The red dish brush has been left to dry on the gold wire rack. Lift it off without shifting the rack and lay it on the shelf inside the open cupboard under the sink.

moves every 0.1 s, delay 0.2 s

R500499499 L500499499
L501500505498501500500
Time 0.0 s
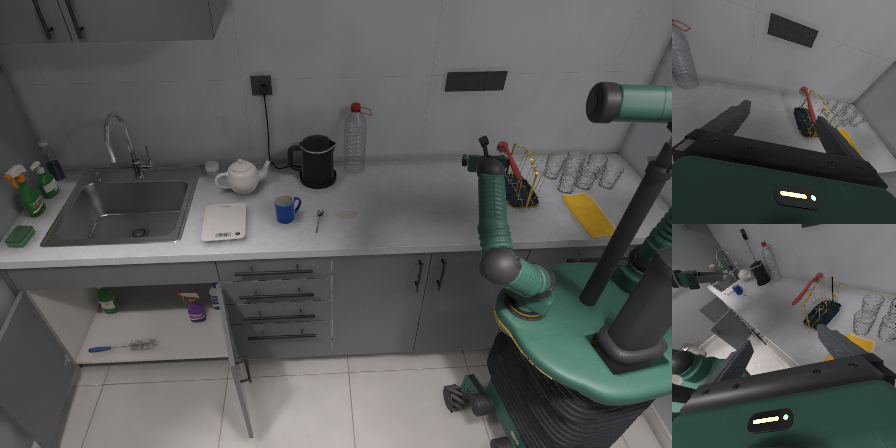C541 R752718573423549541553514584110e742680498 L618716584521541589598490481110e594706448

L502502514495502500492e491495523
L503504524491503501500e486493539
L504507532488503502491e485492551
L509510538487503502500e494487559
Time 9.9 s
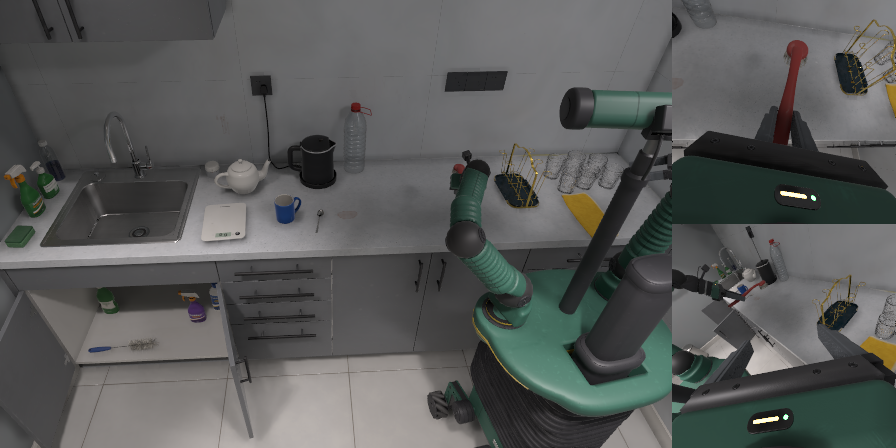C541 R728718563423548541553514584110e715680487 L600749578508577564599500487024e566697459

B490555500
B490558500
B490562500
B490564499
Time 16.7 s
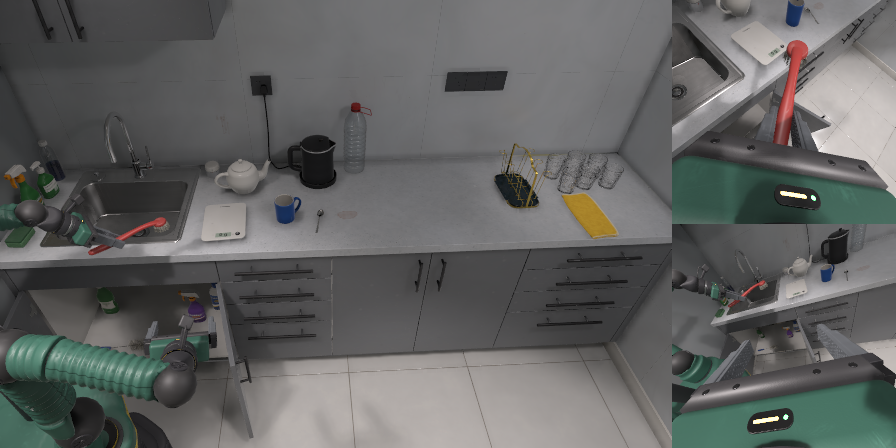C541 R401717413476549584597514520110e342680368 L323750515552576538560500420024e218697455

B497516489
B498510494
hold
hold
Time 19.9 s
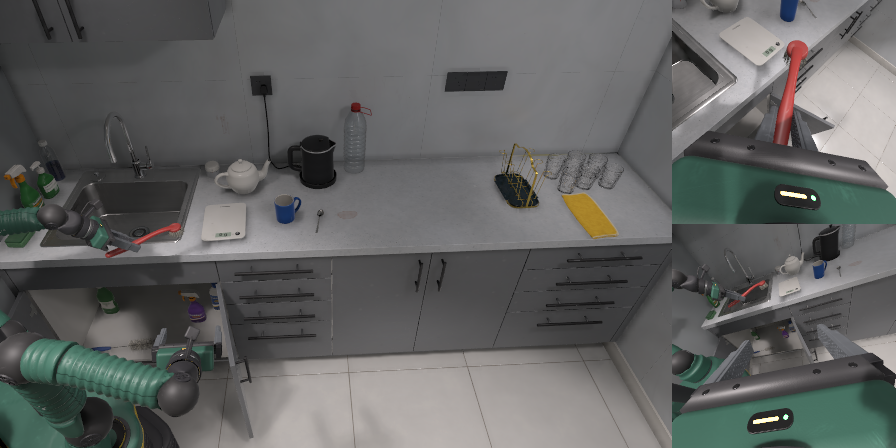C541 R408731415479549585598514517110e346693372 L332762520553576537557500418024e225710464

R500520499e500521500 L500519500e500521500
R500520499e500521500 L500519500e500521500
R499520499e500521500 L499519499e500521500
R499518499e500521500 L499518499e500521500
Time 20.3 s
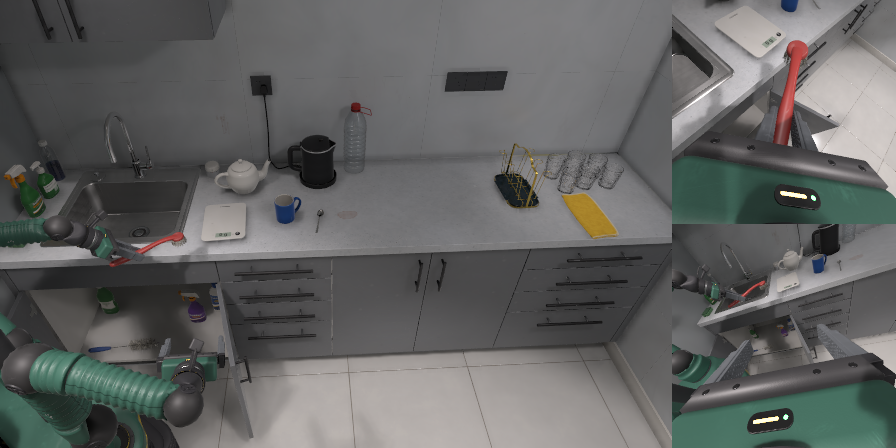C541 R408742415479548585598514517110e346702372 L332773521553576537557500418024e225719464

R499519499e500521500 L499519499e500521500
R500519499e500521500 L500518499e500521500
R500520499e500521500 L500519499e500521500
R499520499e500521500 L500519500e500521500
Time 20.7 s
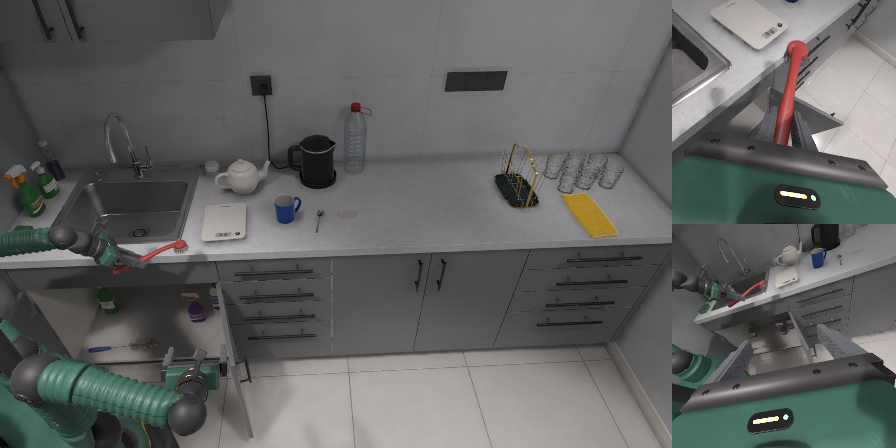C541 R407749415479549585598514517110e346710372 L332781520553576537557500418024e225728464

R499519499e500521500 L499519500e500521500
R499518500e500521500 L499518499e500521500
R500520500e500521500 L499520499e500521500
R500521499e500521500 L500521499e500521500
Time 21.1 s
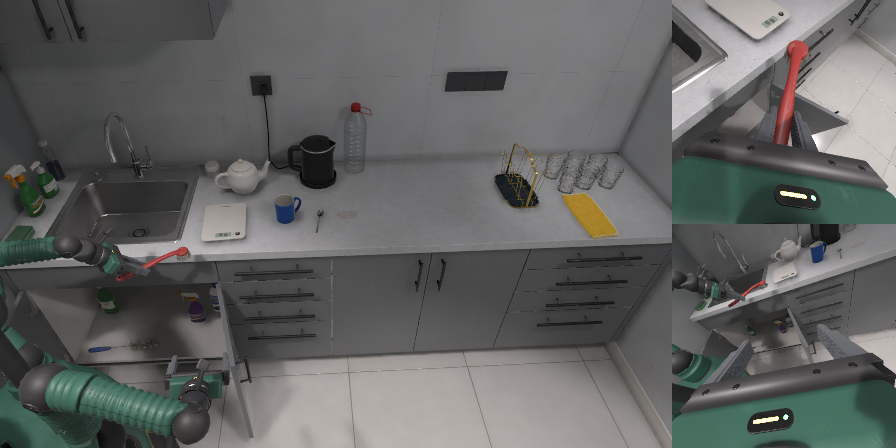C541 R408758415479549585598514517110e346719372 L332790521553576537557500418024e225737464

R499520499e500521500 L500520500e500521500
R499519499e500521500 L500518499e500521500
R499519499e500521500 L499518499e500521500
R500519499e500521500 L499518499e500521500
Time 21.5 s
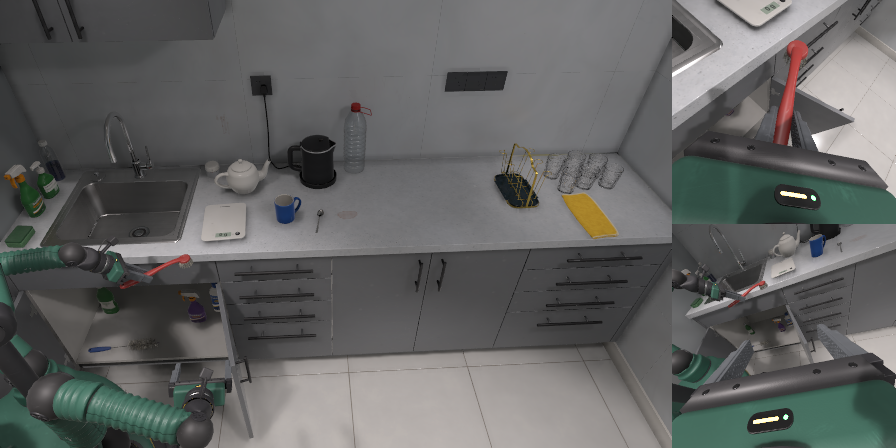C541 R408767415479549585598514517110e346728372 L332799521553576537557500418024e225746464

R500519499e500521500 L499519500e500521500
R500521499e500521500 L500520500e500521500
R499520499e500521500 L500520499e500521500
R499519500e500521500 L500519499e500521500
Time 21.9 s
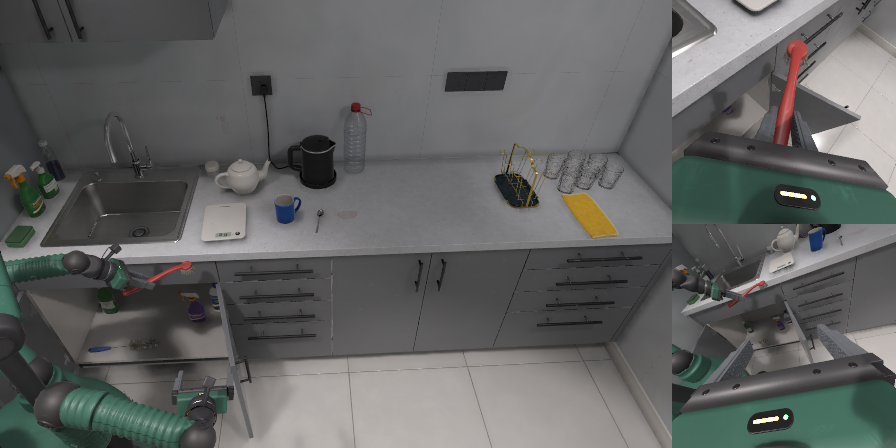C541 R408776415479549585598514517110e346737372 L332807520553576537557500418024e225754464

R499518500e500521500 L499518499e500521500
R500520499e500521500 L499519500e500521500
R500519499e500521500 L500519500e500521500
R500520499e500521500 L500520499e500521500
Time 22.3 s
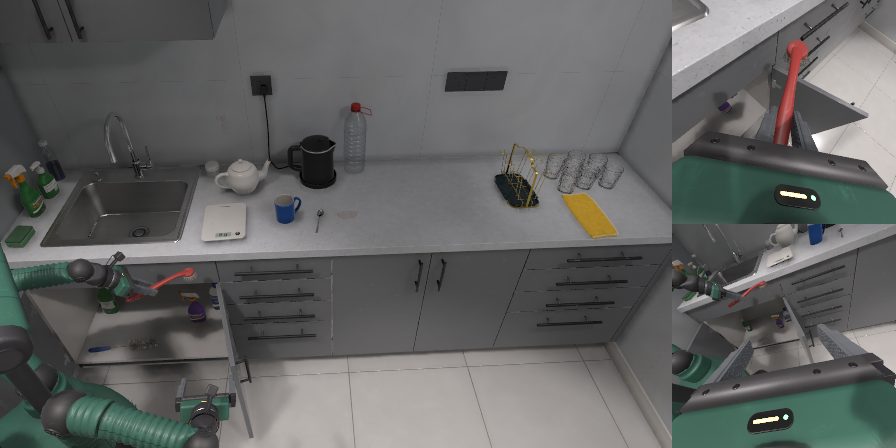C541 R407784415479549585598514517110e346746372 L332816520553576537557500418024e225763464

R499520499e500521500 L499520499e500521500
R499520499e500521500 L499519499e500521500
R499519500e500521500 L500519500e500521500
R500520500e500521500 L500520500e500521500
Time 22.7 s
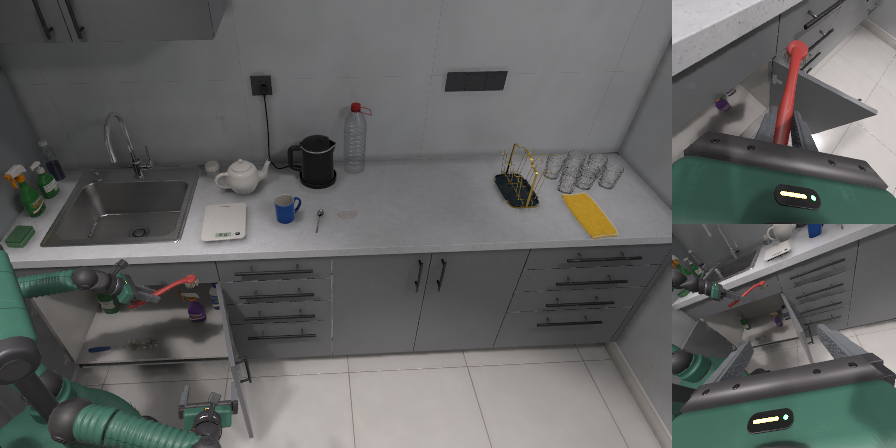C541 R408793415479549585598514517110e346755372 L332825520553576537557500418024e225772464

R500519499e500521500 L500519499e500521500
R500520499e500521500 L499519499e500521500
R499519499e500521500 L499518499e500521500
R499519500e500521500 L499519500e500521500
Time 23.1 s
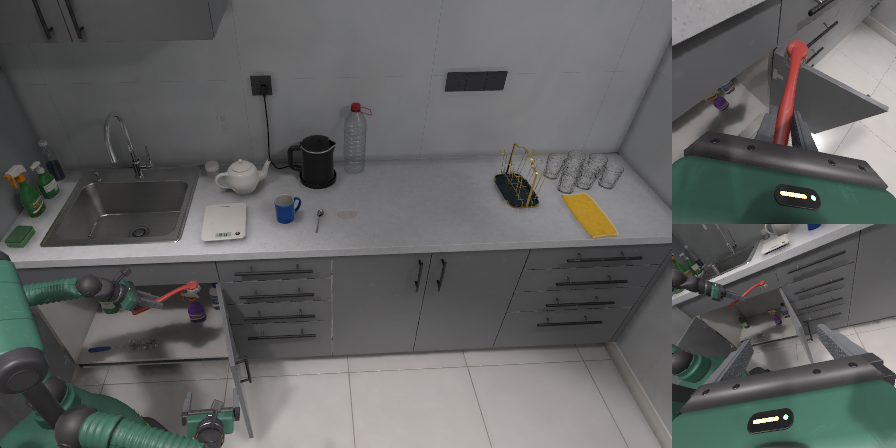C541 R408802415479549585598514517110e346763372 L332834520553576537557500418024e225781464

R500520500e500521500 L500519500e500521500
R500520499e500521500 L500519500e500521500
R499517499e500521500 L500517499e500521500
R499513499e499521500 L500514499e500521500
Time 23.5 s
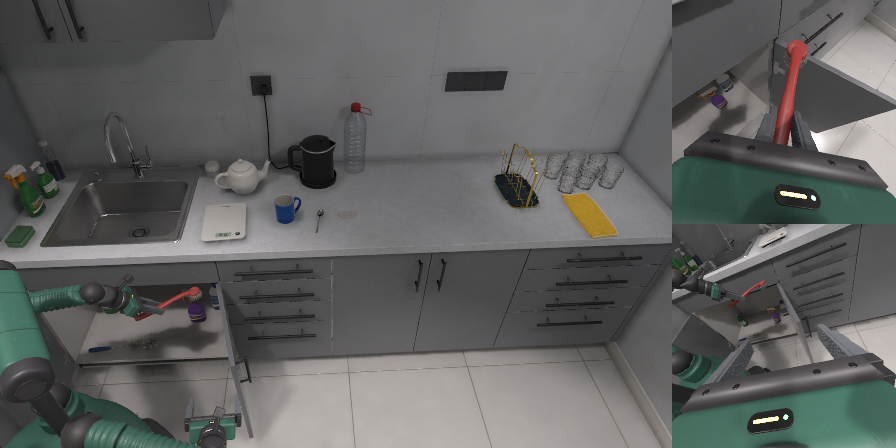C541 R408811415479549585598514517110e346772372 L332843520553576537557500418024e225790464

R499510500e500517500 L499510499e500517500
R500508500e500511500 L499507499e500511500
R500504499e500505500 L499503500e500505500
L500501500
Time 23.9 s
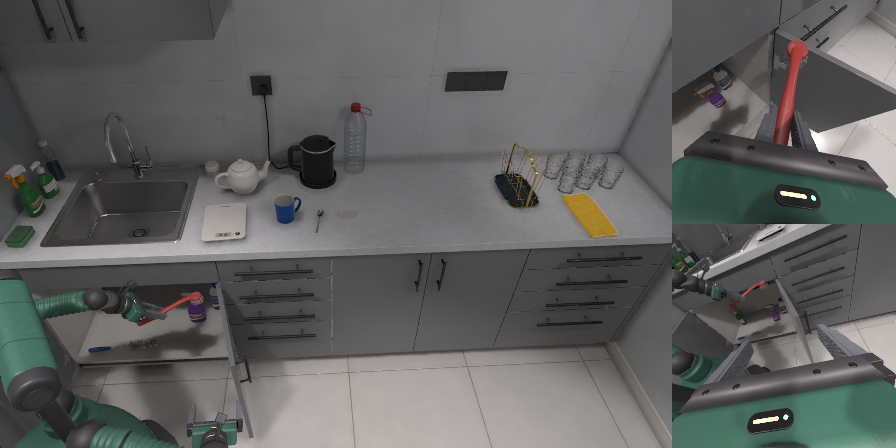C541 R407817415478549585598514517110e346779372 L332849520553576537557500418024e225797464

hold
hold
hold
R500502499 L499501499
R500508499e500508500 L499507499e500508500
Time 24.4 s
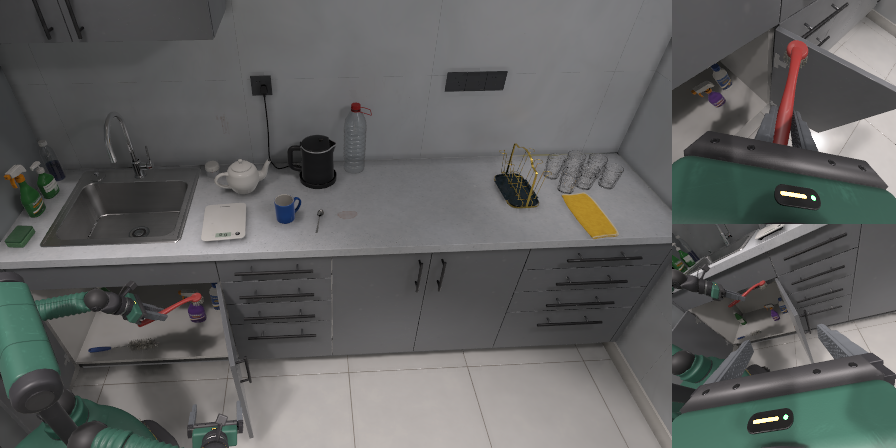C541 R408817415479549585598514517110e346780372 L332849520553576537557500418024e225797464

R500514500e500516499 L500514499e500516500
R499520500e499521500 L500520500e500521500
R499524500e500521500 L500524500e500521500
R499525499e500521500 L499525499e500522500
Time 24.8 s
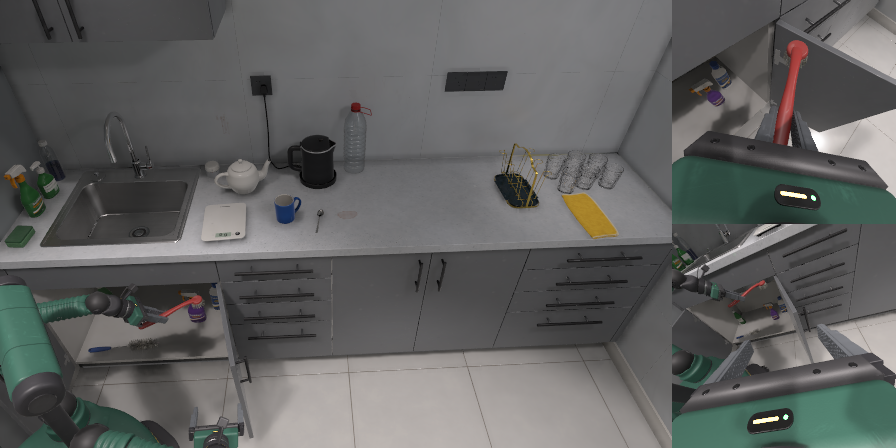C541 R408823415479549585598514517110e346785372 L332855520553576537557500418024e225802464

R500522499e500521500 L500522499e500522500
R500520499e500521500 L500519500e500521500
R500520500e500521500 L500519500e500521500
R499520500e500521500 L500519500e500521500
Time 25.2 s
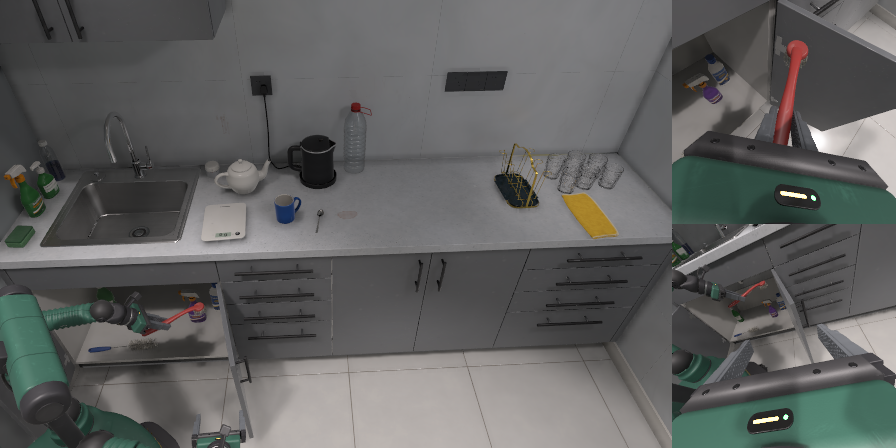C541 R408834415479548585598514517110e346794372 L332866520553576537557500418024e225811464

R499519499e500521500 L500519500e500521500
R500519499e500521500 L499518500e500521500
R500520499e500521500 L499519499e499521500
R500519500e500521500 L500519499e500521500
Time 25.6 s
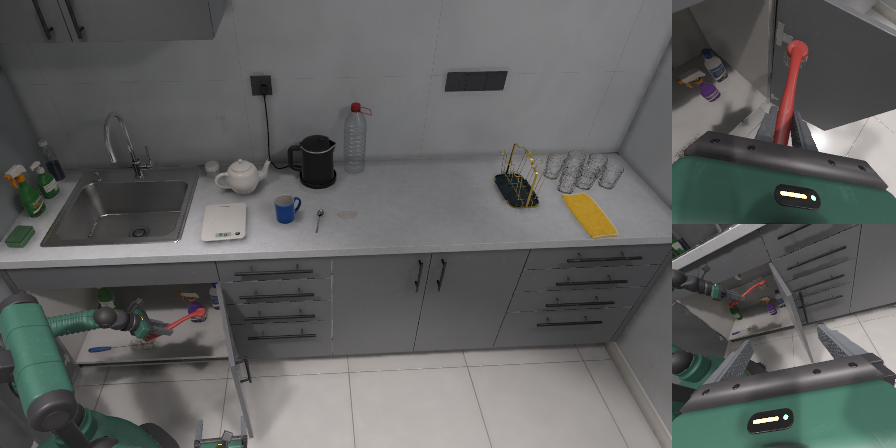C541 R408843415479549585598514517110e346803372 L332874520553576537557500418024e225820464

R499519500e500521500 L500519499e500521500
R499518500e500521500 L500518500e500521500
R500515499e500521500 L500515500e500521500
R500510499e500517500 L500509500e500517500
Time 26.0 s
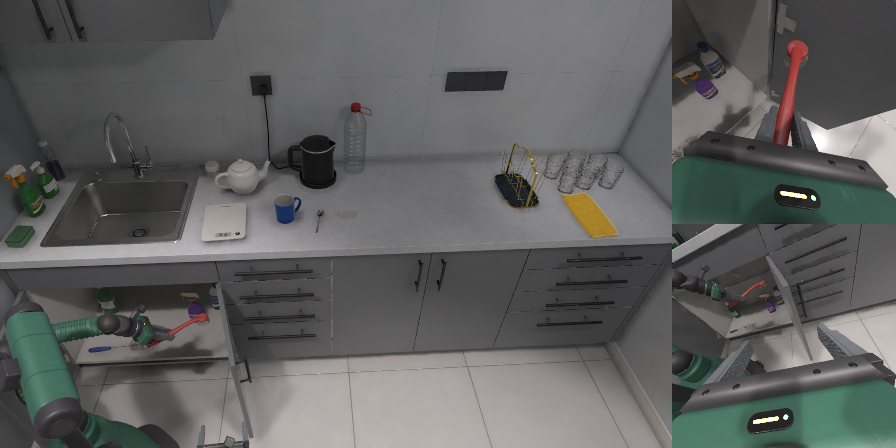C541 R407851415479549585598514517110e346812372 L332883520553576537557500418024e225829464

hold
hold
hold
hold
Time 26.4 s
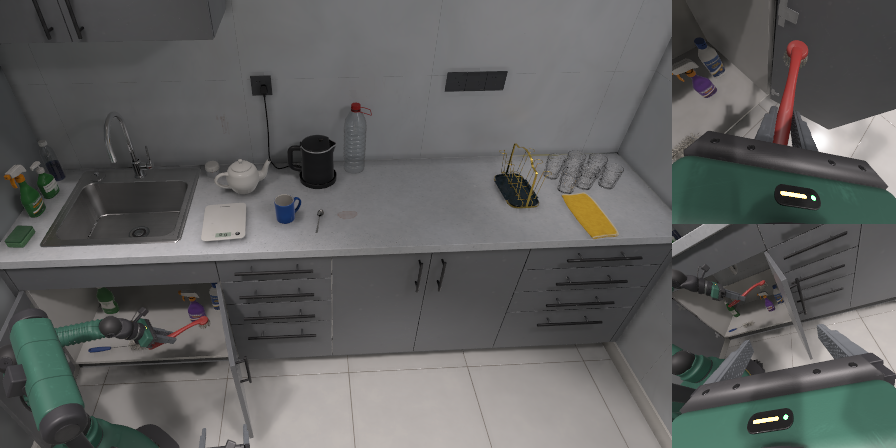C541 R407854415479549585598514517110e346816372 L332885520553576537557500418024e225833464

hold
L498508506
L497517514
L496524522
L495528526501500499500
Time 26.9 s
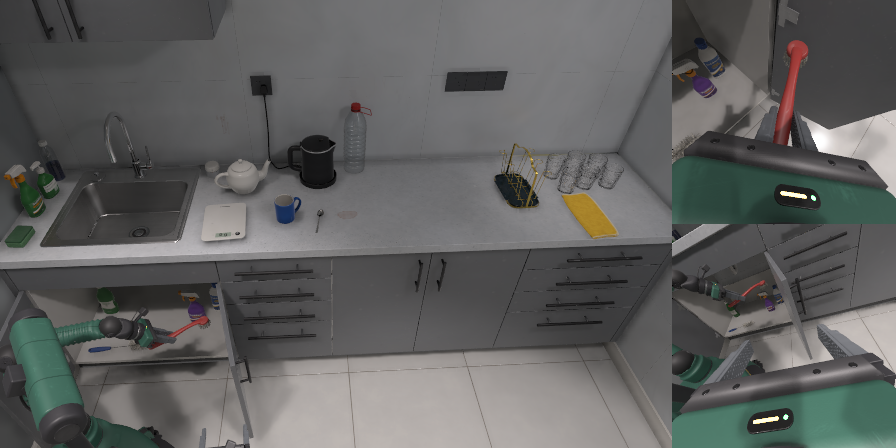C541 R408854415479549585598514517110e346816372 L332888522553577537557500418024e225834466

L495534530
L494538533
L494539536501500499500e508509521
L493539536502499499500e508511522
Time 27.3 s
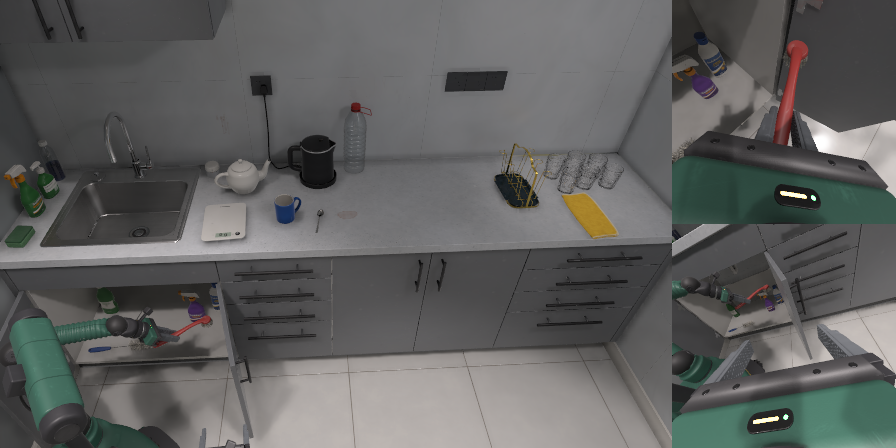C541 R407854415479549585598514517110e346816372 L330901534554576536557499418024e226838474

L493539536502499499500e506516525
L494540536e505520527
L494540537502500499500
L493539536
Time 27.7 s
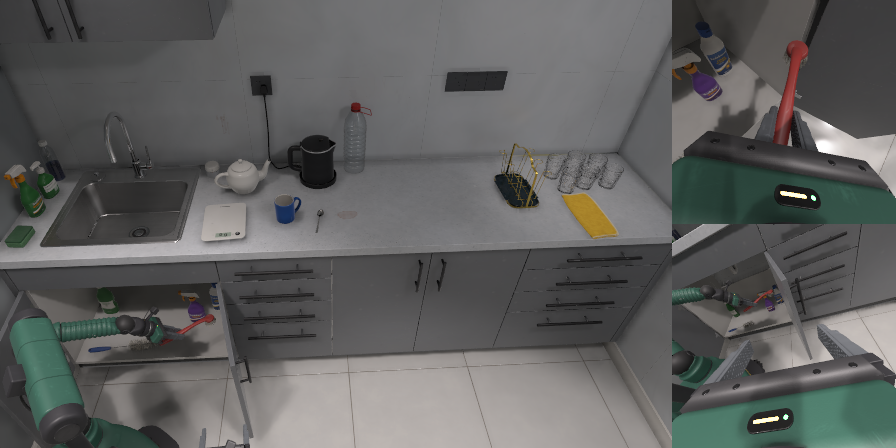C541 R407854415479549585598514517110e346816372 L328919549555575537557499418024e229845485

L493539536502499499500
L493539536
L494539537501499499500
L493540536501500499500
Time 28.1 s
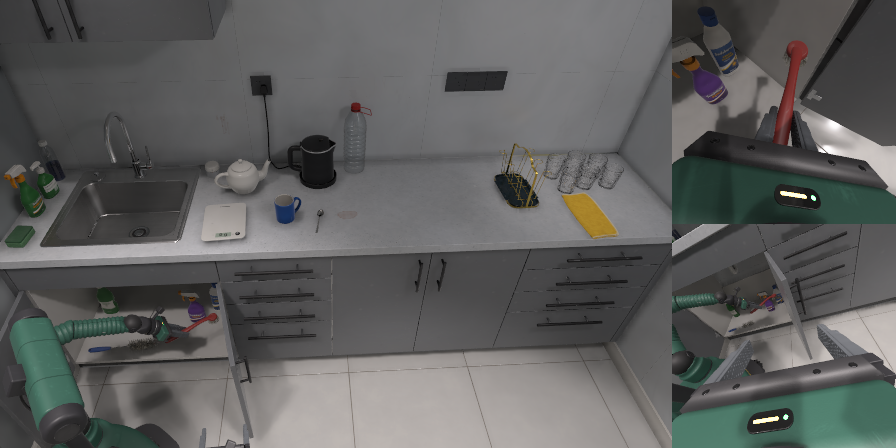C541 R407854415479549585598514517110e346816372 L326936564555574538557500418024e230858496

L494541536502500499500
L494541535502499499500
L494541534
L494542531501499499500
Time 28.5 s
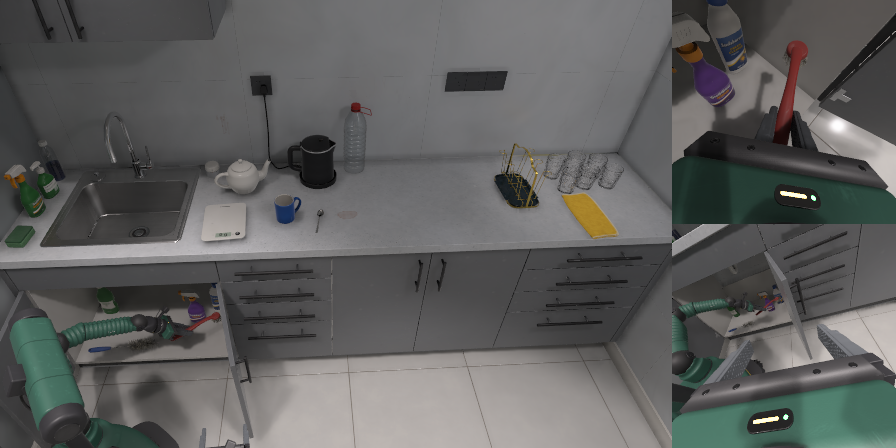C541 R407854415479549585598514517110e346816372 L323954579557573538556500417024e231878505

L495543527
L495542524
L496537519
L497531515
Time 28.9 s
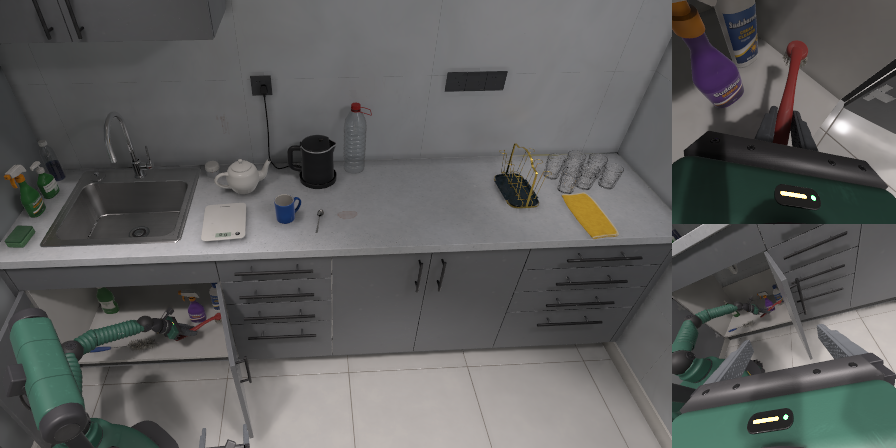C541 R407854415479549585598514517110e346816372 L321975592557573538556499417024e236899508

L497522511
L498516507
L499507504
hold
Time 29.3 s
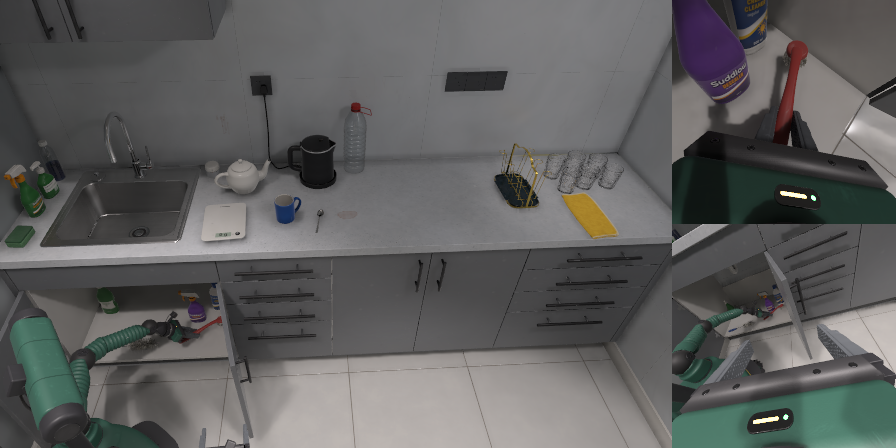C541 R407854415479549585598514517110e346816372 L320986596557572539557500418024e241909509

hold
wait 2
L500498500
L500497501
L501497501
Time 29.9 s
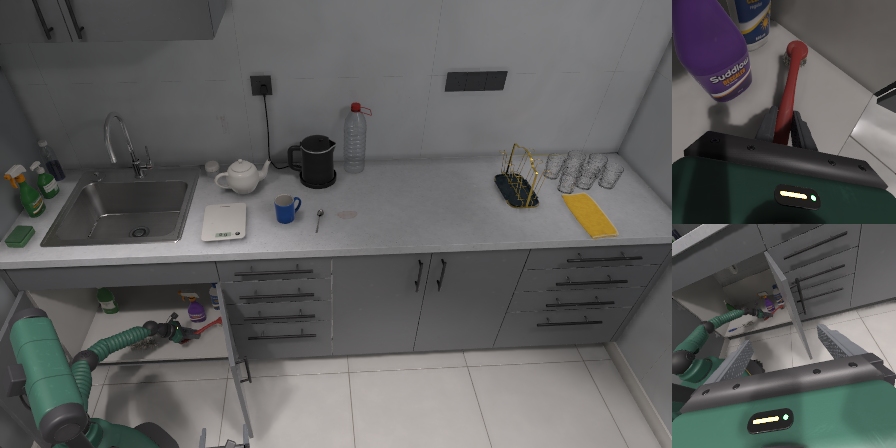C541 R407854415479549585598514517110e346816372 L320987597557572539557500418024e242910509

hold
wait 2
L500499500
L500501500
L500503499
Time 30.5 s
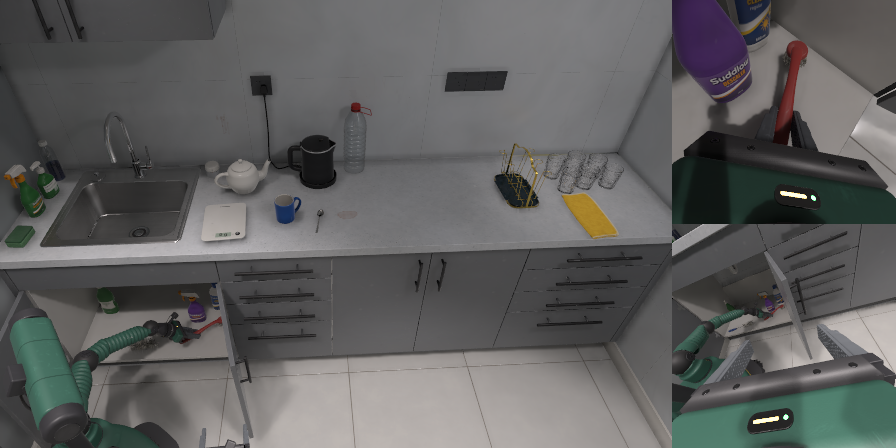C541 R407854415479549585598514517110e346816372 L320987597557572539557500418024e242910509

L500504499
L500504500
L500504500
L500504500
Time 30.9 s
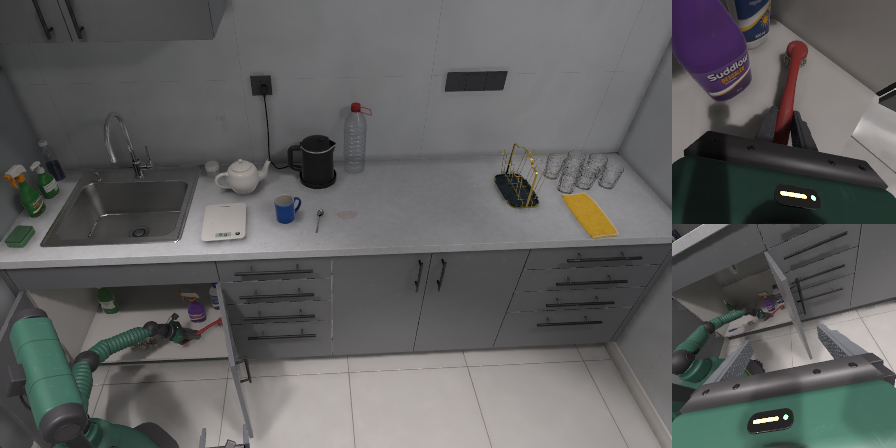C541 R407854415479549585598514517110e346816372 L320990597557572539557500418024e243912509

L500498500
hold
hold
hold
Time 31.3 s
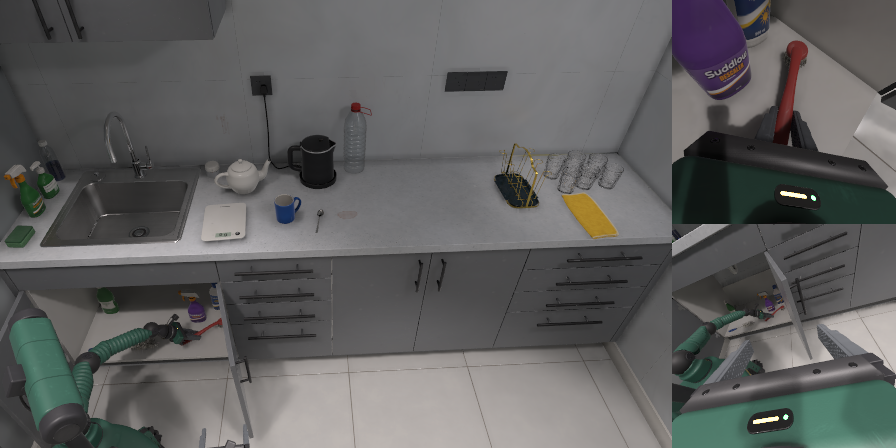C541 R407854415479549585598514517110e346816372 L320990597557572539557500418024e243912509

hold
hold
L500498500500500500528
hold
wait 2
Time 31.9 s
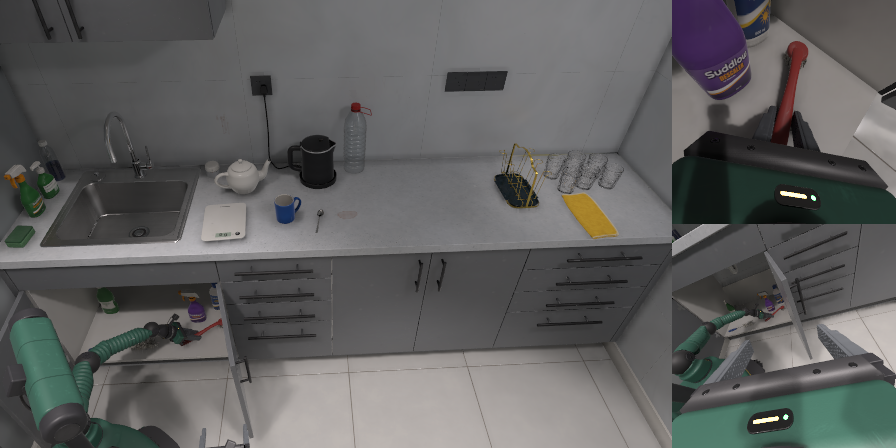C541 R407854415479549585598514517110e346816372 L320990597557572539557500418042e243912509

hold
L498494498
L494486496
L491477494
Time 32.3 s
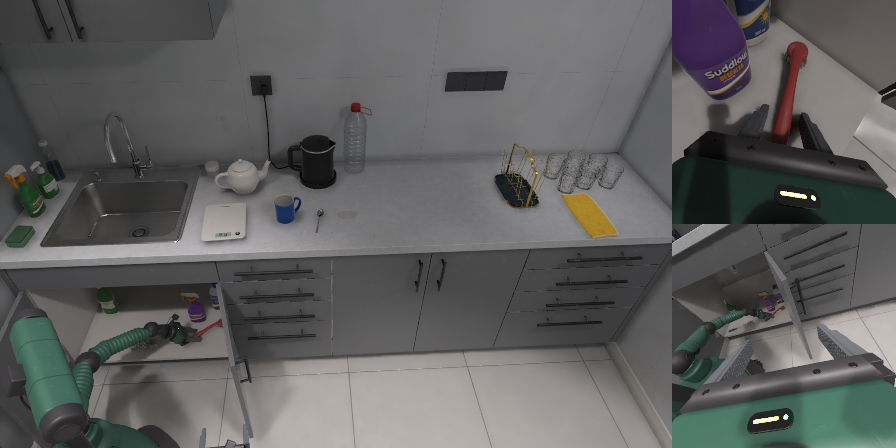C541 R407854415479549585598514517110e346816372 L320990597557572539557500418052e243912509

L489471491
L490467483
L494465472
L501469462
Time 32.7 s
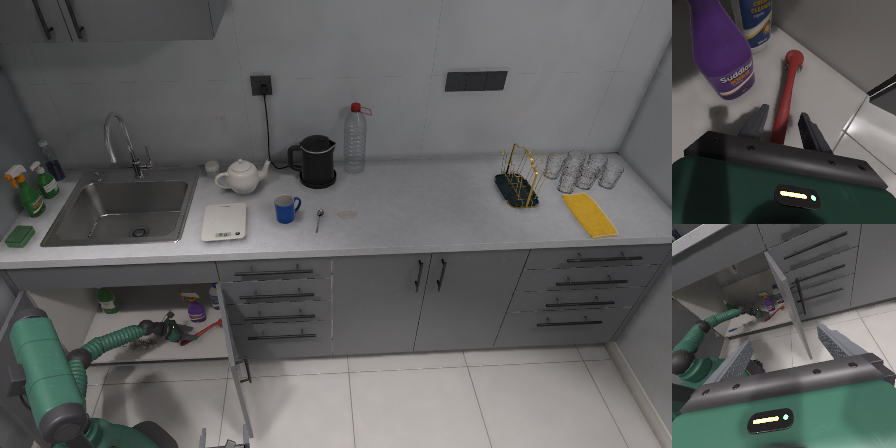C541 R407854415479549585598514517110e346816372 L316979593557572540557500418052e234902507

L507475454500501500540
L511480451500501500540
L512484451499500500540e503452492
L513487453499501500535
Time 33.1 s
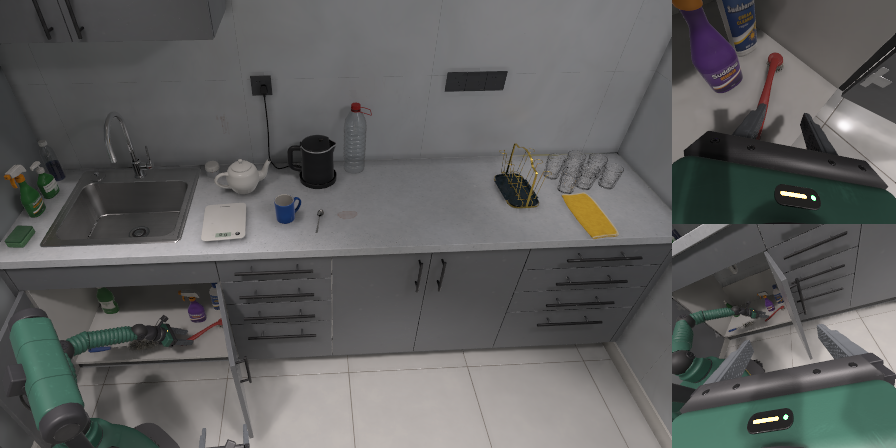C541 R407854415479549585598514517110e346816372 L318968573556572540557501418082e229879503

L513489458
L512489465
L509490472
L506493482
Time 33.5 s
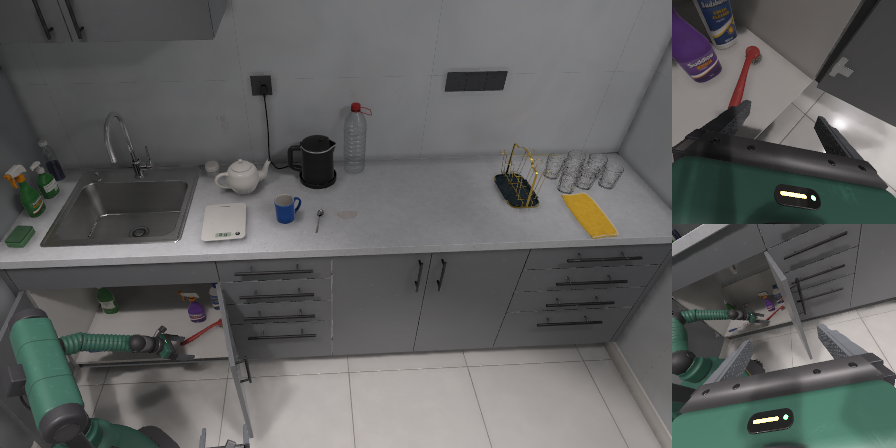C541 R407854415479549585598514517110e346816372 L322964558556572540557500418110e224876500

L503497492
hold
L500498499
hold
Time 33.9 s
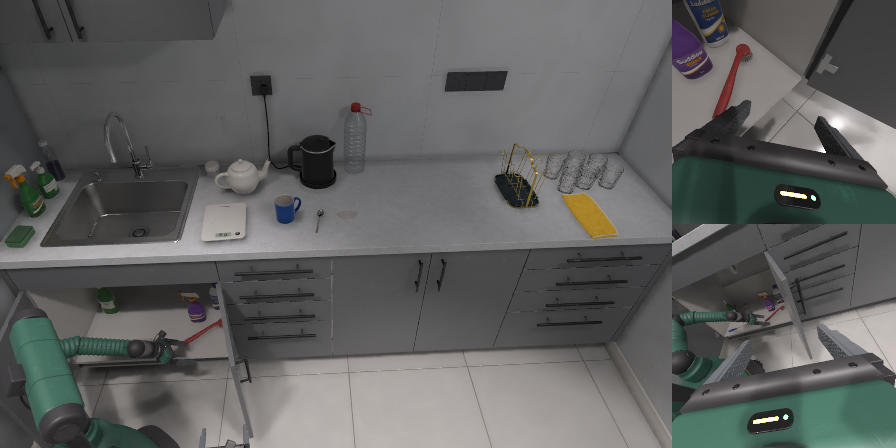C541 R407854415479549585598514517110e346816372 L324963553557572539557500418110e222877499

hold
L500499500
hold
hold
